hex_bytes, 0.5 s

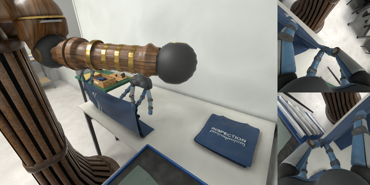R -56 428 666, -34 88 -34, 62 48 62, 0, tips 0 -9 180, 128 0 171, 1 10 180, -116 0 177. L -500 428 1106, -34 88 -34, -62 -48 -62, 0, tips 0 7 180, 115 0 177, 0 -11 179, -116 0 177. Base. Camera 694, -4 47 88, 100 8 0

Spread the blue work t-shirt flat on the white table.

8017E88578127F9806FFD8008008008008008008008008008008008008008198597E37FA7FCFFF800800800800800800800800800800800800800800800
